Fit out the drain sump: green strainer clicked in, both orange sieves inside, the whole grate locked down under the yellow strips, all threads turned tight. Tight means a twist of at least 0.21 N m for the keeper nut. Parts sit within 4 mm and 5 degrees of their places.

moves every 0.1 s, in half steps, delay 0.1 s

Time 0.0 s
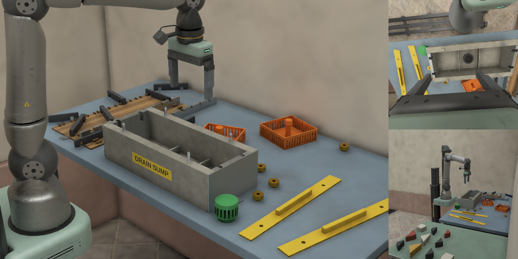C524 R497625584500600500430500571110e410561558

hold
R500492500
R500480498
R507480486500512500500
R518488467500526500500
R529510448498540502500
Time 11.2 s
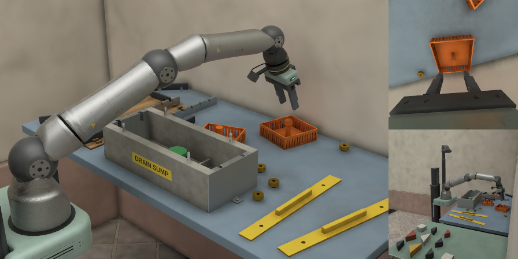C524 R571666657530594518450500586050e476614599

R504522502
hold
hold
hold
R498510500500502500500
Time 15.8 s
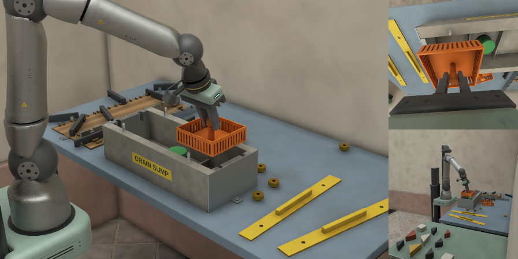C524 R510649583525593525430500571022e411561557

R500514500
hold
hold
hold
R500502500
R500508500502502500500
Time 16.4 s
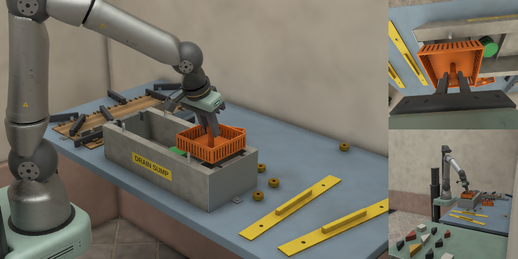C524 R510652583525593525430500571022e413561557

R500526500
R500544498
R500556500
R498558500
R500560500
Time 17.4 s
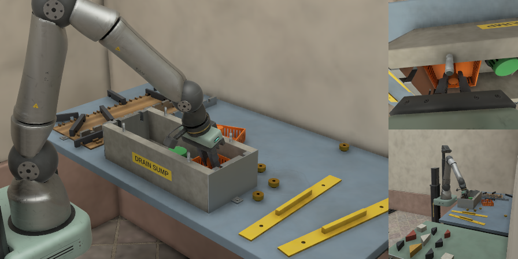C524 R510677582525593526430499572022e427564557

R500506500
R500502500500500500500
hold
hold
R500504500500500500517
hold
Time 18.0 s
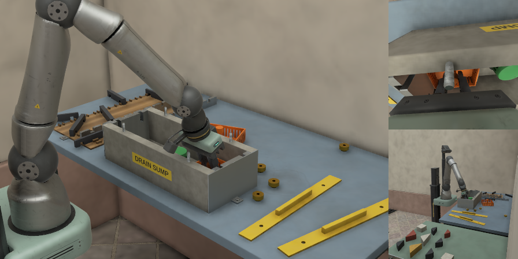C524 R510679582526593525430500572023e428564557

hold
hold
R500492500
R500482500
R500458502
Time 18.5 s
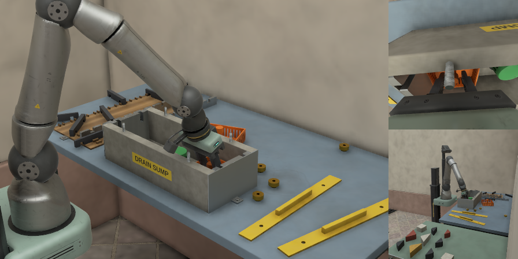C524 R510678582526593525430500572039e428564557

R500430504
R501414518498496502510
R505418542494492506500
R508436566491488509500
R509462584489486509500
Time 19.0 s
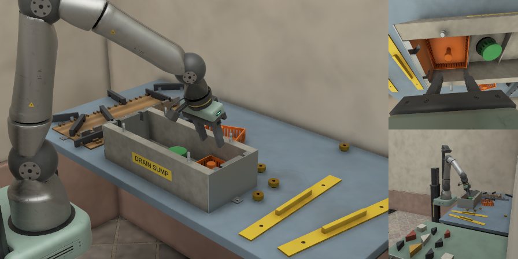C524 R510659589522595524427500569049e419562558

R510484596489484511500
R510496602489482511500
R512502601487482509500e566522532
R512502599487482509500
R512502597487482509500
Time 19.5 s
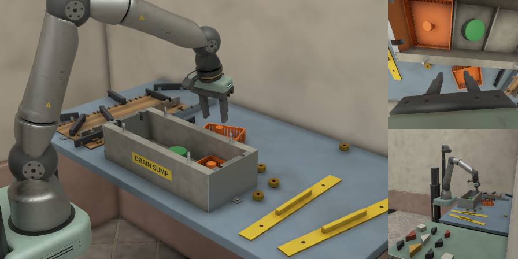C524 R513656615510598514417500556049e431565565

R510502600487480509500
R512510595486482507500
R512526589486484507500
R509546572490488505500
R507562544494492502500
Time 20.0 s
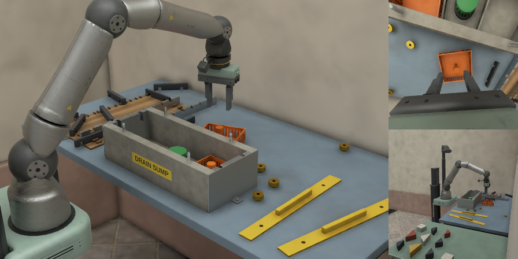C524 R517660641501600502409500542049e449577580

R503556520
R501538508500498500500
R498518502
R500506500
hold
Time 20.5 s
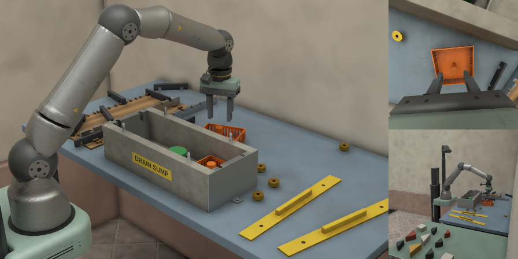C524 R517671645500600500408500539049e455583587

hold
R498510500
R496522502
R498538502
R500550500
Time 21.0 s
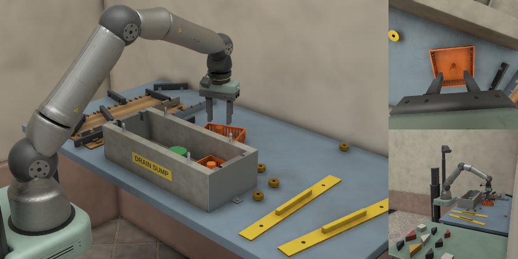C524 R517674646500600500408500539049e455583587

R500550500
R500536500
R500520500
R500508498
hold
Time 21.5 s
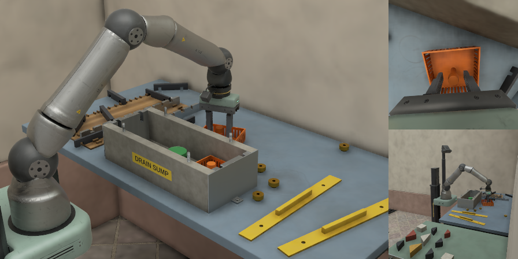C524 R517684646500600500408500539049e458586589

hold
R500500500500500500460
R500500500500500500460
R500500500500500500460
hold
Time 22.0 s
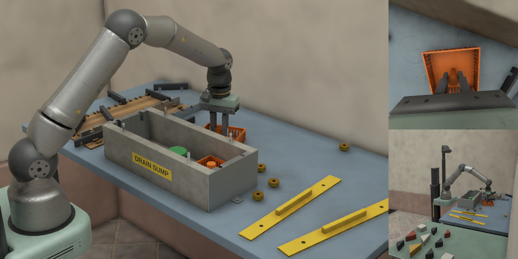C524 R517684645500600500408500539023e458586589

R500498500
R500486500
R500466500
R500434500
R498406500
R492392499500502500500
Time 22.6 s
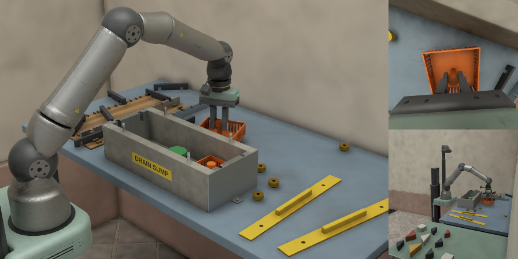C524 R517676645500600500408500539022e456584587

R480394493500504500500
R457404487500508500500
R435416480500514500500
R416438473500518500500
R404460468498520502500
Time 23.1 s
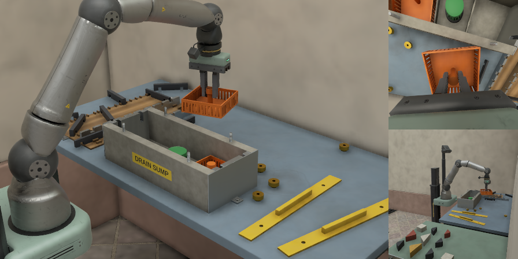C524 R507649643501600500411500545022e443573581

R396480467498522502500
R396494467500522500500
R394500465500522500500
R396500467500522502500
R410502472498518502500
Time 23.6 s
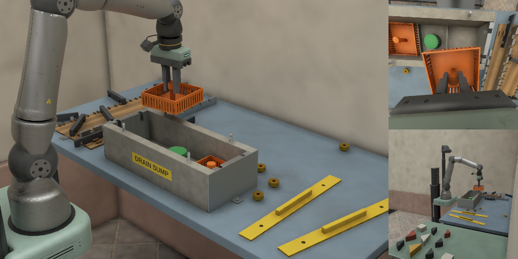C524 R479644634501600500422500563022e419563569

R428508477498514500500
R455528487500508500500
R480544495500504502500
R496542500
R500530500
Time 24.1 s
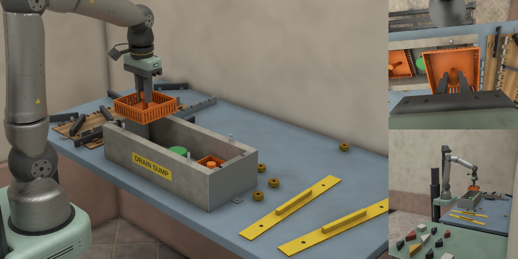C524 R463649629500600500430500571022e408561563

R500514498
hold
hold
R500502500
R498508500502500498500
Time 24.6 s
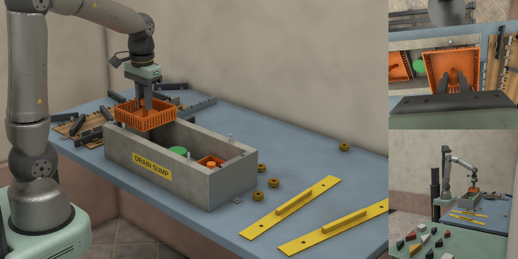C524 R463653628500600500430500571022e410561564

R498526500
R498544498
R500556500
R500558500
R500560500
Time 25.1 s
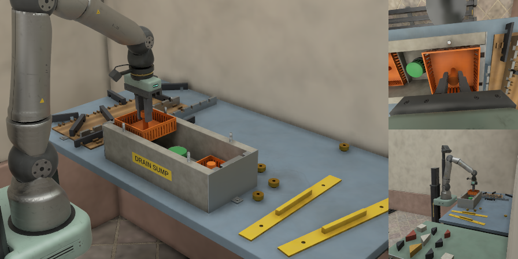C524 R463664628501600500430500571022e412561566

R500560500
R500556500
R500548500
R500532500
R500518500
